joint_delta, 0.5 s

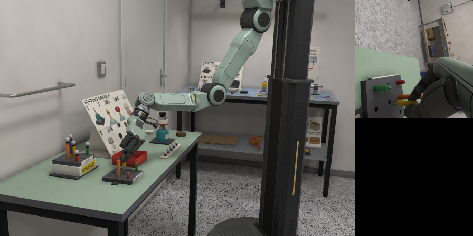R joints -14 28 66 40 -60 -103, 729 277 83, 56 9 -82, -10 99 4, 0, tips 20 42 149, 22 68 151, 8 54 78, -13 50 69. Torso joints 690. Base. Camera 831 1620 523, -22 -95 -21, -97 22 2

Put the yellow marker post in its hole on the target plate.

R496507469513522480500t501507498i501492498m500500500r500500500 B500500500
